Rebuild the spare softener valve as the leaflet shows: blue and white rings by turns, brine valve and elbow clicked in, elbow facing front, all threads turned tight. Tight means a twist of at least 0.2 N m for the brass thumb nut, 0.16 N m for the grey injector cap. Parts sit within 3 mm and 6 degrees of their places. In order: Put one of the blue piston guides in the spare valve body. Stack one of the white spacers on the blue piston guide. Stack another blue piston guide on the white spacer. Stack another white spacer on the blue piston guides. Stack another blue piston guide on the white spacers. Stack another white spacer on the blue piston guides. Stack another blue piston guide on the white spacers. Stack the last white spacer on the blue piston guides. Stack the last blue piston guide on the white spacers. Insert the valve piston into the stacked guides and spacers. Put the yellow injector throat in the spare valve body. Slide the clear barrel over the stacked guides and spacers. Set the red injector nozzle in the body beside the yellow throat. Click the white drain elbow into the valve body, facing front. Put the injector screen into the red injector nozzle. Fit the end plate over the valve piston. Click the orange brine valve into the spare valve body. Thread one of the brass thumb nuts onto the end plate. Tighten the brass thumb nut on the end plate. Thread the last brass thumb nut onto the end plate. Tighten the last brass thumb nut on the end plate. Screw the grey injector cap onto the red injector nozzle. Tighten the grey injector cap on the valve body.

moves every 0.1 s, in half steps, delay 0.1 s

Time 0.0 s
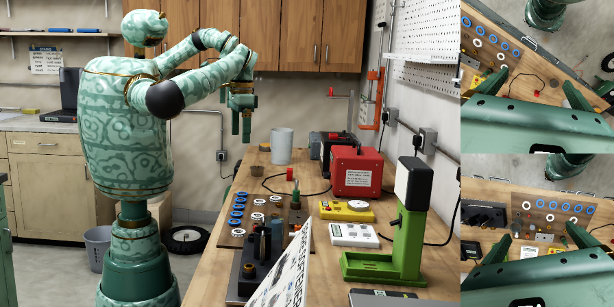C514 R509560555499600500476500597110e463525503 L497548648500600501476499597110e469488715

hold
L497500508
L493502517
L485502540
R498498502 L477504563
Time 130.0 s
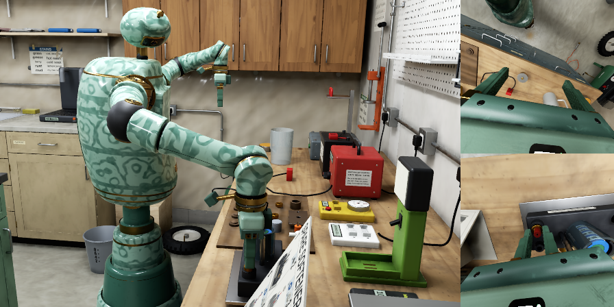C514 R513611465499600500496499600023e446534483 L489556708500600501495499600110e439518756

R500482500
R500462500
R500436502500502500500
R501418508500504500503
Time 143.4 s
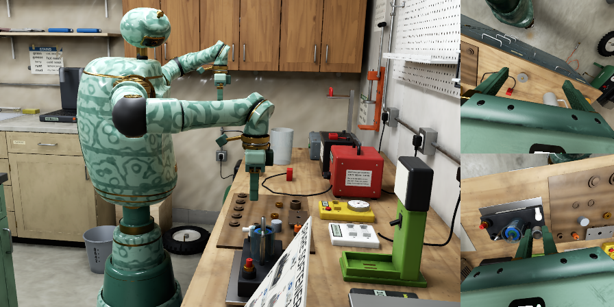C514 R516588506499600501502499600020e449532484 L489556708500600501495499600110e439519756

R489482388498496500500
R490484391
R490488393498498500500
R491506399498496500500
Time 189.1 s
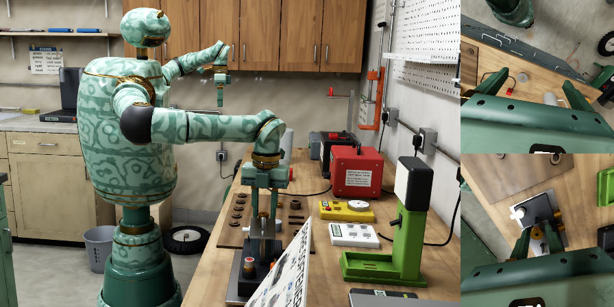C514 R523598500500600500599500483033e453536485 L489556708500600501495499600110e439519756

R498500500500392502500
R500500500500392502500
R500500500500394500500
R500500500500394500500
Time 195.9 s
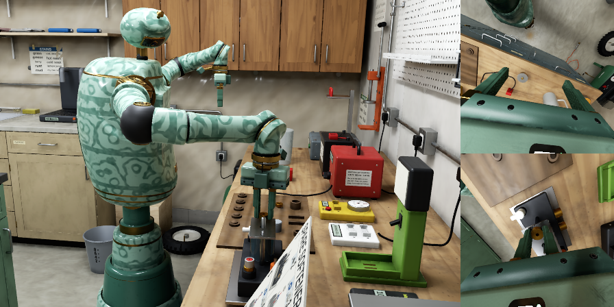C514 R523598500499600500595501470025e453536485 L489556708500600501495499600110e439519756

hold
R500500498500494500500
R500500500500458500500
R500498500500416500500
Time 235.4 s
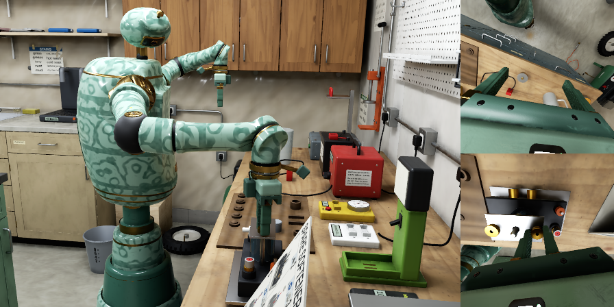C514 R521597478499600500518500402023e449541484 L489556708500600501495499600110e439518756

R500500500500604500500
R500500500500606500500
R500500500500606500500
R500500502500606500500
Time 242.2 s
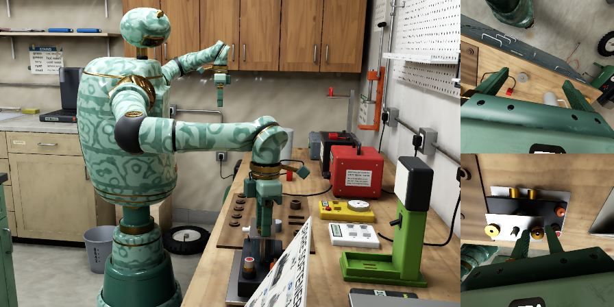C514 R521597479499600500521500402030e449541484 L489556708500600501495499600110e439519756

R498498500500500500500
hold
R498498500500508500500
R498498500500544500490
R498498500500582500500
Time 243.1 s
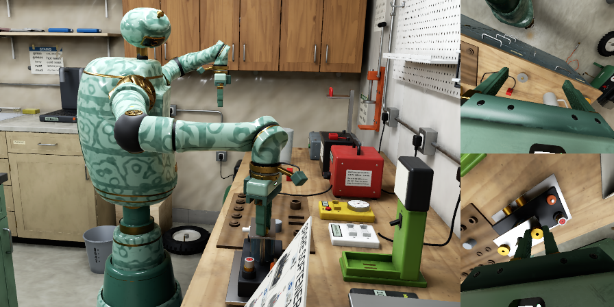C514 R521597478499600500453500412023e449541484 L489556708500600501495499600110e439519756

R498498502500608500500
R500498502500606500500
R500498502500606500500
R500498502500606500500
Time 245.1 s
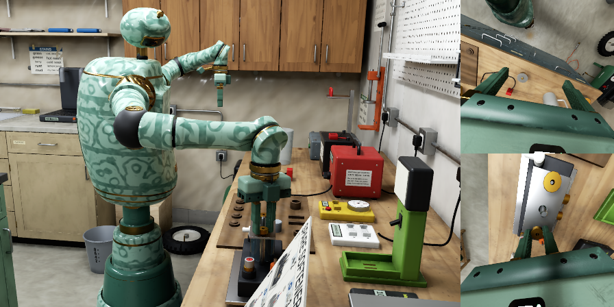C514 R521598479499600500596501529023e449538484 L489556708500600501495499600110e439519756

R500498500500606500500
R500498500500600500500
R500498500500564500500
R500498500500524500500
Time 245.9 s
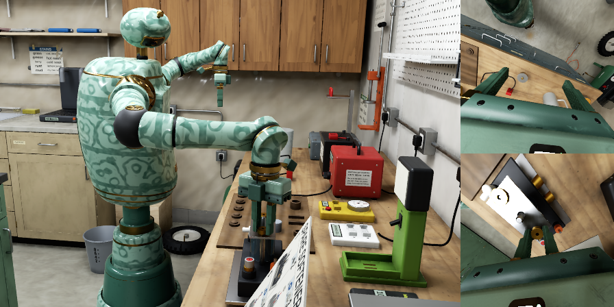C514 R521598479499600500583501445023e449538484 L489556708500600501495499600110e439519756

hold
hold
R498498500500492500500
R498498500500456500500
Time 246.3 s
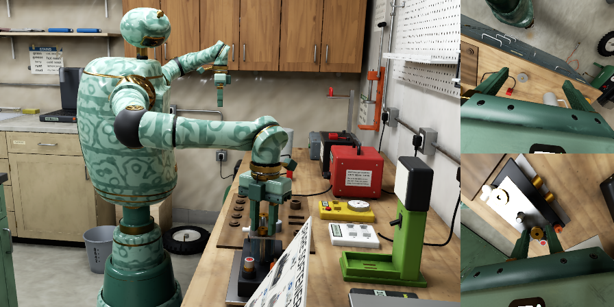C514 R521597479499600500584501445033e449538484 L489556708500600501495499600110e439519756

R498500500500416500500
R500500500500398500500
R500498500500394500500
R500500500500392500500
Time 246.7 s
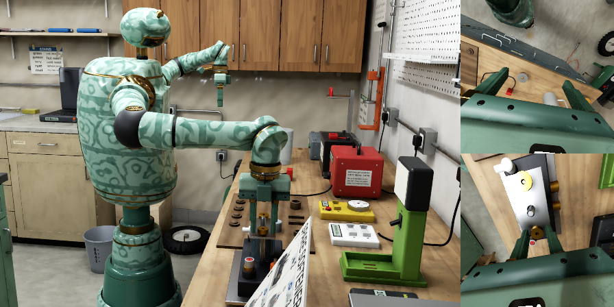C514 R521597478499600500600501501033e449538484 L489556708500600501495499600110e439519756

R500500500500392500500
R498500500500394500500
R498498500500394500500
R500498500500394500500e498494500
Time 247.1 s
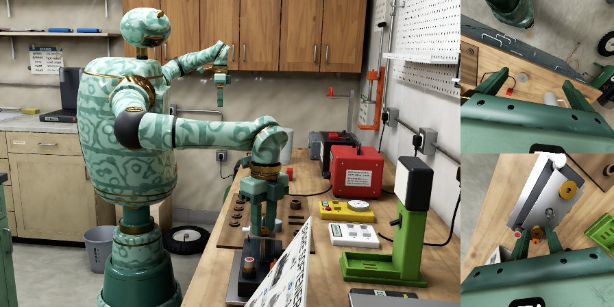C514 R521597478499600500570500572033e449539484 L489556708500600501495499600110e439519756

R500500502500394500500
R500498500500392500500
R498500500500392500500
R500500500500394500500
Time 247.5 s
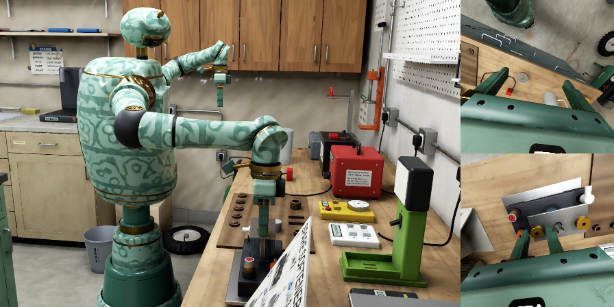C514 R521597478499600500498500600033e449538484 L489556708500600501495499600110e439518756

R500500500500394500500
R500500500500392500500
R498498500500392500500
R498498500500394500500
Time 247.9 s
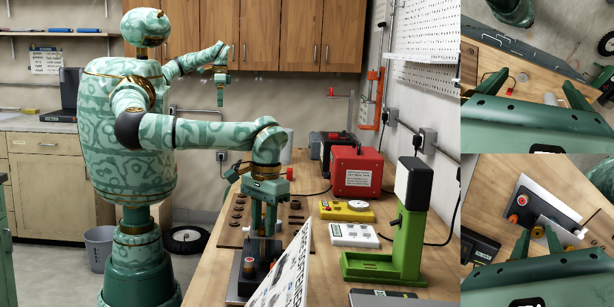C514 R521597478499600500428499569033e449539484 L489556708500600501495499600110e439518756

R500500500500394500500
R500500500500394500500
R500498502500394498500
R498500502500392498500
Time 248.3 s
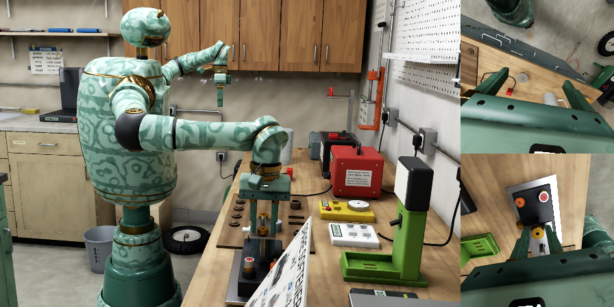C514 R521597478499600500400499498033e450540484 L489556708500600501495499600110e439518756

R498500500500392500500
R500500500498394500500
R502498500500400500500
R500498500500436500500
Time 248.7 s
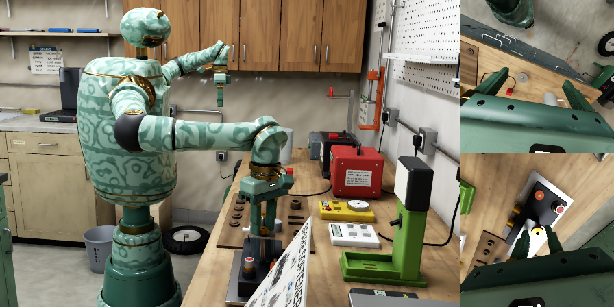C514 R521597479499600500430499428033e449540484 L489556708500600501495499600110e439518756

hold
hold
R498500500500500500484
hold
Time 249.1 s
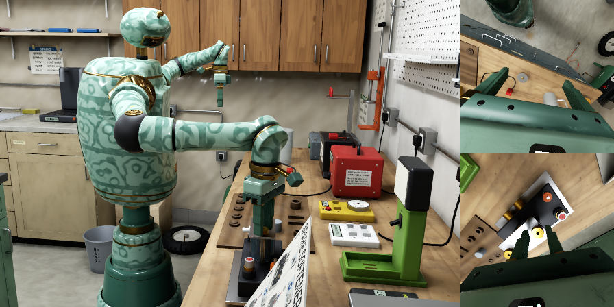C514 R521597479499600500445500416033e449541484 L489556708500600501495499600110e439518756

hold
hold
R500500500500508500500
R500500500500544500500
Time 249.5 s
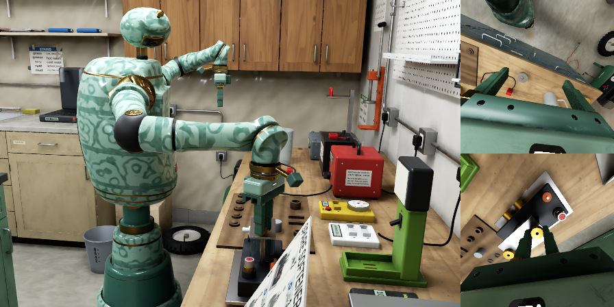C514 R521597478499600500445499417023e449541484 L489556708500600501495499600110e439518756

R500500500500582500490
R500498500500600500500
R500498500500604500500
R500498500500604500500
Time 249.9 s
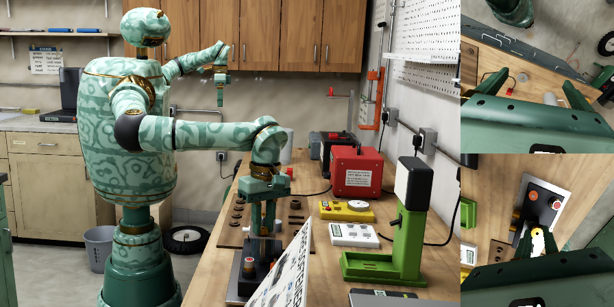C514 R521597478499600500408499461023e449540484 L489556708500600501495499600110e439518756

R500498500500604500500
R500498500500604500500
R500498500500606500500
R500498500500606500500
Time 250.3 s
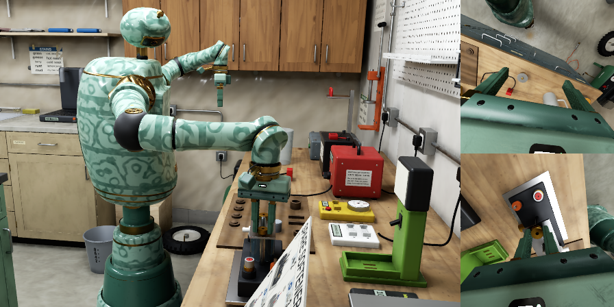C514 R521597478499600500407499536023e449540484 L489556708500600501495499600110e439518756

R500498500500604500500
R500498500500604500500
R500498500500604500500
R500498500500604500500
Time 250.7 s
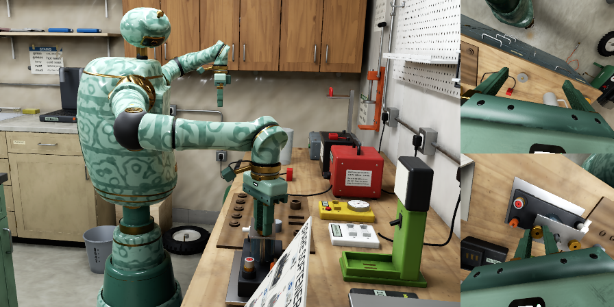C514 R521597478499600500458500591023e449539484 L489556708500600501495499600110e439518756

R500498500500604500500
R500498500500606500500
R500498500500606500500
R500498500500604500500
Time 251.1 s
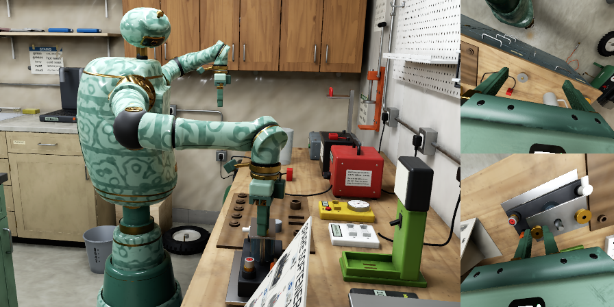C514 R521597478500600500533500594023e449539484 L489556708500600501495499600110e439518756

R500498500500604500500
R500498502500604500500
R500498502500598500500
R500498502500564500500
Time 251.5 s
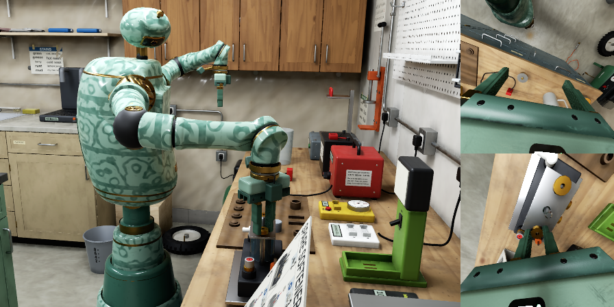C514 R521597478499600500588501547023e449538484 L489556708500600501495499600110e439518756

hold
R500498500500508500500
hold
hold
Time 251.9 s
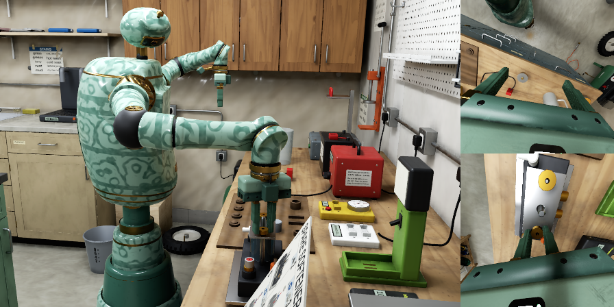C514 R521597479499600500596501530024e449538484 L489556708500600501495499600110e439518756

R500498500500502500510
hold
hold
hold
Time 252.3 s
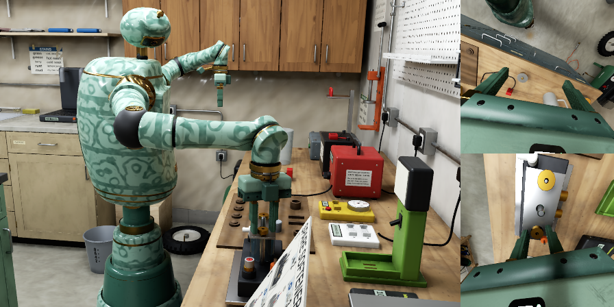C514 R521597479499600500596501529033e449538484 L489556708500600501495499600110e439518756

hold
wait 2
R500488500
R498476500
R498474500500496500500
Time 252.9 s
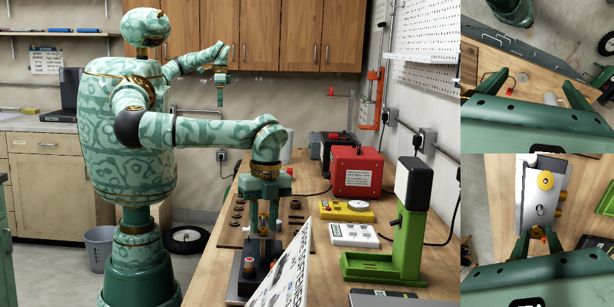C514 R521596478499600500596501529033e449538484 L489556708500600501495499600110e439518756

R500476502500492500500
R501470504500482500500
R501464508500472500503
R503464519500466500500
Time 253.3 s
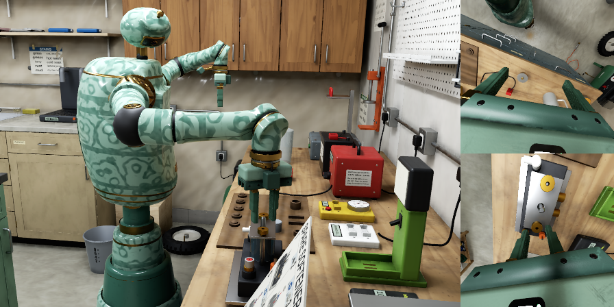C514 R521590479499600500593501538036e449537484 L489556708500600501495499600110e439518756

R505470529500462500500
R508484538500460500500
R510496546500460500500
R513506555500462500500
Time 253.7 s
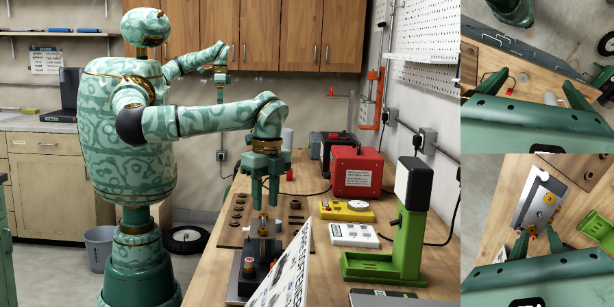C514 R523585486500600500579500562036e450537484 L489556708500600501495499600110e439518756

R512512561500462500500
R511514563500462502500e521510508
R513514563500462502503
R514514561502462500500
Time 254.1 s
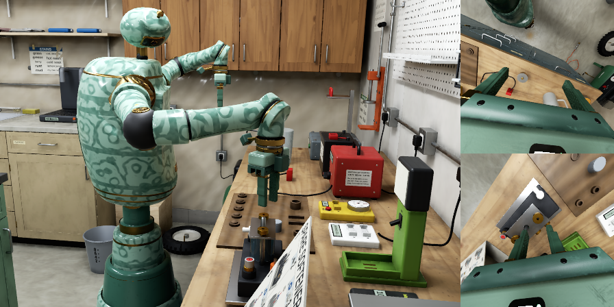C514 R525587498499600499558501581039e454539485 L489556708500600501495499600110e439518756

R511516563502460500500
R511514563500460500500
R513514563500462500500
R513514563500462500500
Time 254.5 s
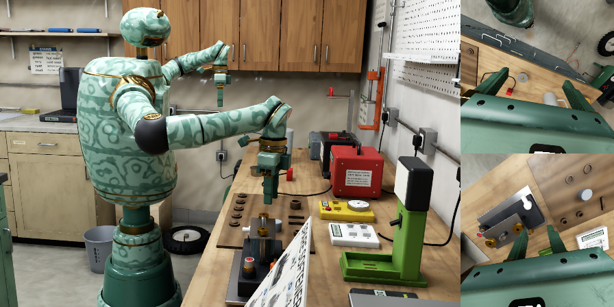C514 R528591512499600499532501595039e460543488 L489556708500600501495499600110e439518756

R513516563500462500503
R513516563500462500500
R514514561502462500500
R512514561502460500500
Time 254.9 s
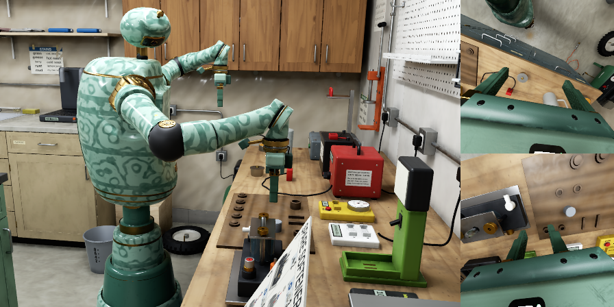C514 R531594525499600499504501600042e467548492 L489556708500600501495499600110e439518756

R511514563500460500500
R512516561500462500500
R512520557500462498500
R510524550500462498500
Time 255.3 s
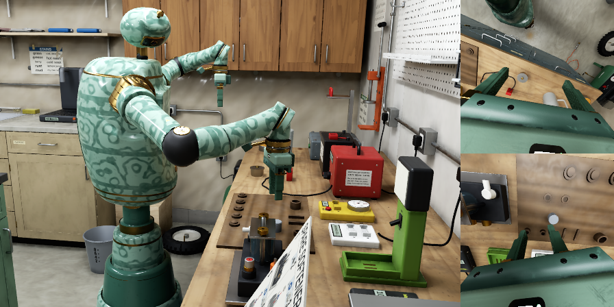C514 R534597538499600499476500597042e474552498 L489556708500600501495499600110e439518756

R509530544500462500503
R506536536500460500500
R505542527500460500500
R504546521500462500500
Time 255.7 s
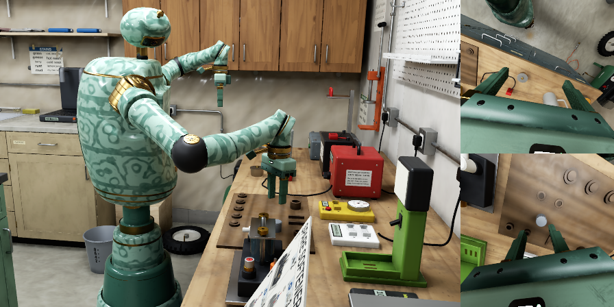C514 R536604547499600499449500586045e478558504 L489556708500600501495499600110e439518756

R504548515500464500500
R501544508500470500500e493536515
R499536504500476498500
R500526502500486498500
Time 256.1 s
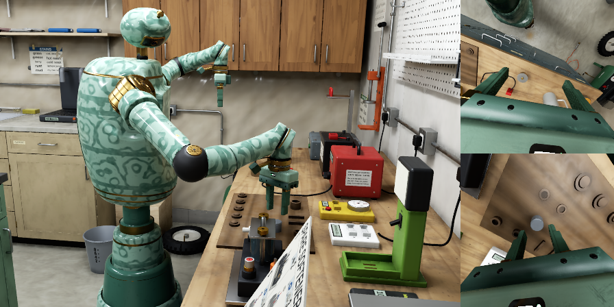C514 R536614550499600499429500571045e478565508 L489556708499600501495499600110e439519756

R500516500
R500508500500498500500
hold
hold
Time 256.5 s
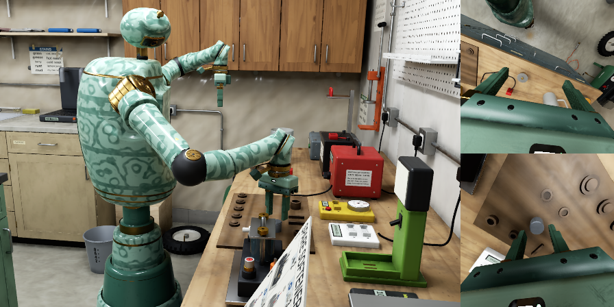C514 R536617550499600500426500567045e477568509 L489556708500600501495499600110e439519756

hold
R498506498
R498514498500502500496
R498522498
R498526500
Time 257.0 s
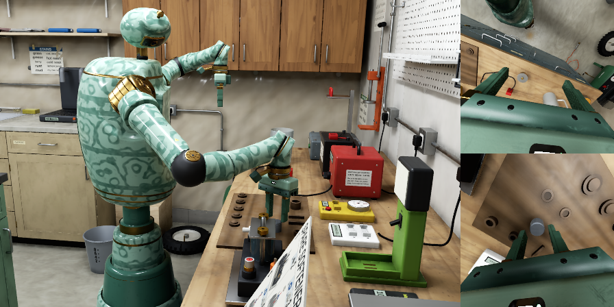C514 R536619549499600500427500568041e477569509 L489556708500600501495499600110e439519756

R498522500
R498512500
R498506498
hold
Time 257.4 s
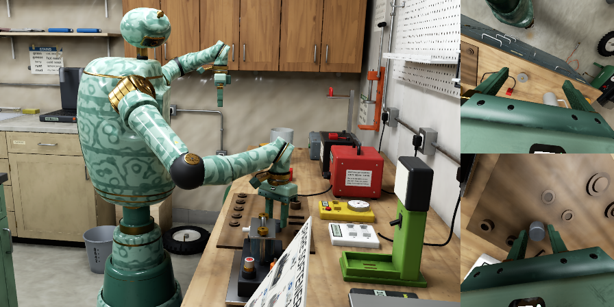C514 R536623549499600500426500568041e476571510 L489556708500600501495499600110e439519756

R500498500
R500498500500500500484
hold
hold
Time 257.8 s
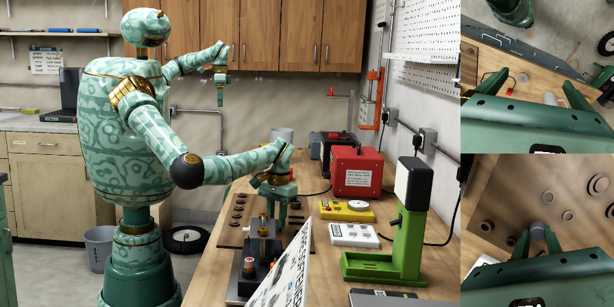C514 R536623549499600500426500568031e476571510 L489556708500600501495499600110e439519756

hold
R500500500
R500500500500500500490
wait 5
R500502500
hold
hold
R500494500500498500500
R500484500500494500500
R498466500500486500500
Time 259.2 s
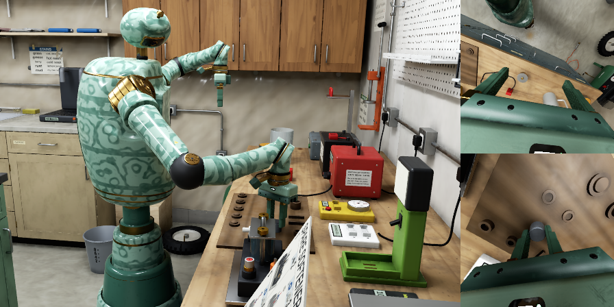C514 R536623549499600500426500567031e476571510 L489556708500600501495499600110e439519756

R498450498500478500500
R500434500500470500500
R500426500500466500500
R499424496500464500500
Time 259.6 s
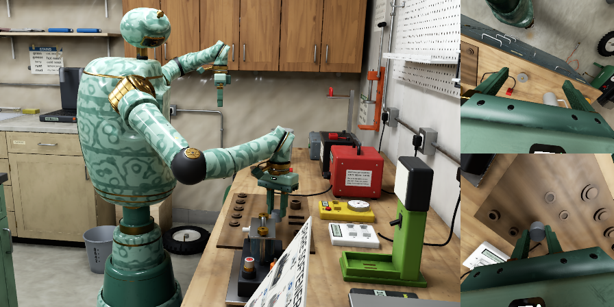C514 R536613549500600500417500555031e478566508 L489556708500600501495499600110e439519756

R495428491500462502500
R494434485500462502500e504472489
R494442479500462500500
R491450468500462500500
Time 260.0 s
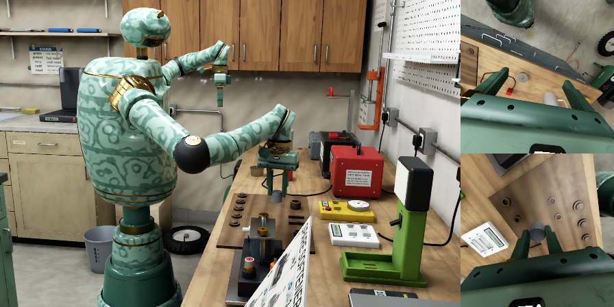C514 R536598547500600500405500531031e479558505 L489556708500600501495499600110e439519756

R489456459500464500500
R486466453500464502500
R483474444500462502500
R481480436500462500500
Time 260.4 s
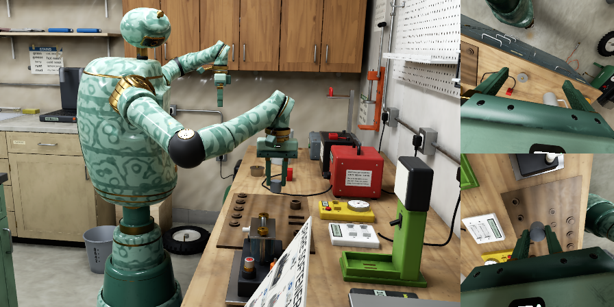C514 R533589539500600500400500504031e476554500 L489556708500600501495499600110e439519756

R480488430500464500500
R478490425500464500500
R479492423500464500500e457500476
R477492423500462500500
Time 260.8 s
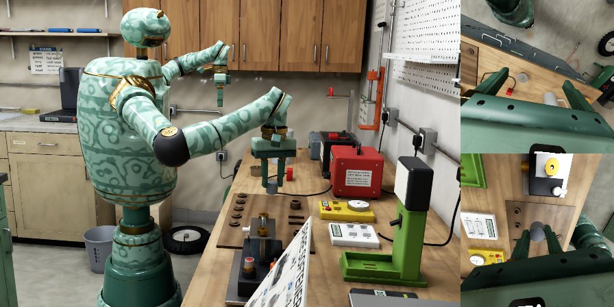C514 R529586525500600500403500476031e468551494 L489556708500600501495499600110e439519756

R477494423498462500500
R477494423498462500500
R479494423498464500500
R479492423500464500500
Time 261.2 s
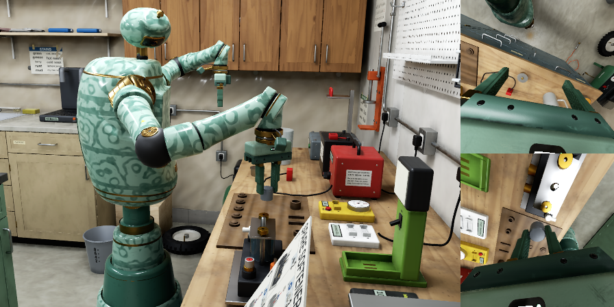C514 R525584508500600500413500450031e458551489 L489556708500600501495499600110e439519756

R478492425500462500500e471496489
R476492425498462502500e471498491
R476494425498462502500e471486489
R477492423498462500500e471484489
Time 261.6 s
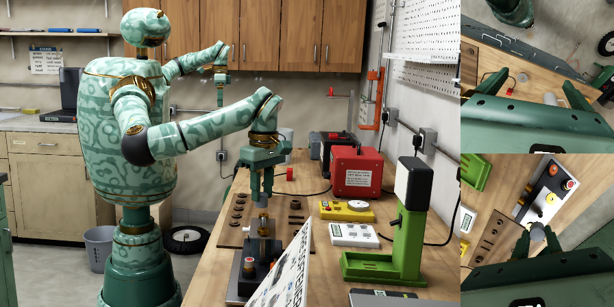C514 R520583492500600500430500429031e452549486 L489556708500600501495499600110e439519756

R478494425500462500500
R480500430500462500500
R483508436498462500500e488502498
R485520447498464500500e492510501
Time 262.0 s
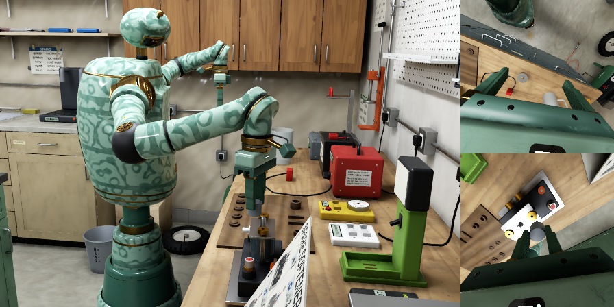C514 R516582477500600501452501412031e447548485 L489556708500600501495499600110e439519756

R487528457498464500500
R489542468500462500500
R494552479500464500500e504544513
R496550489498470502500e500534510
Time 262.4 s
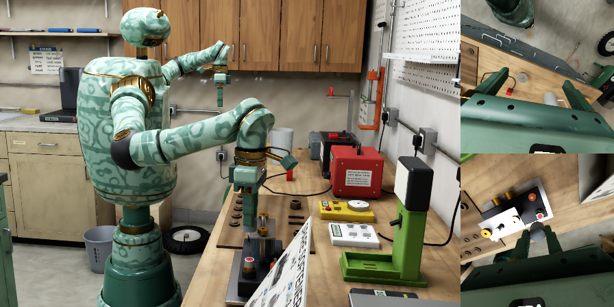C514 R513588467500600501478501402031e447553486 L489556708500600501495499600110e438518756

R499542496498478500500e498528510
R500530500500486500500
R500518500500494500500
R500508500
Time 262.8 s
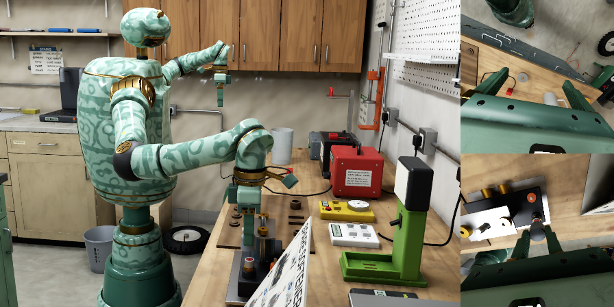C514 R513597465499600500495500400031e447559488 L489556708500600501495499600110e439518756

hold
hold
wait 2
R502508500
R502518502
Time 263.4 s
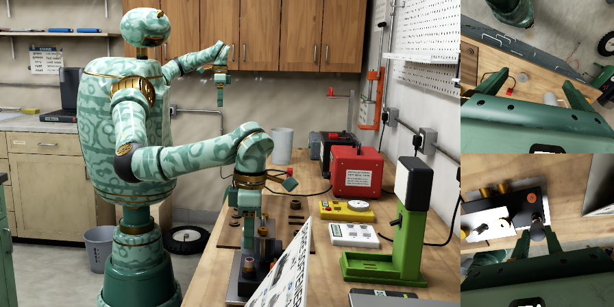C514 R513598465499600500496500400031e447560489 L489556708500600501495499600110e439519756

R502524502500498500500
R502526500
R502522500
R500520500
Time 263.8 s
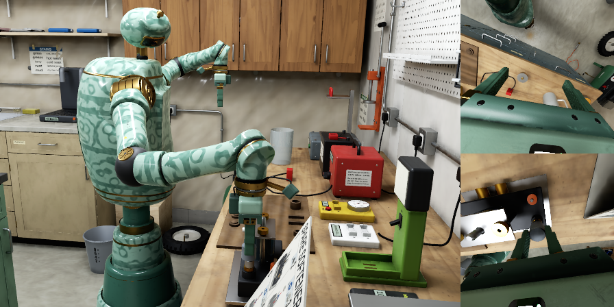C514 R513603465499600500496500400031e448563490 L489556708500600501495499600110e439519756

R500516500
R500516500
R500514502
R498510500
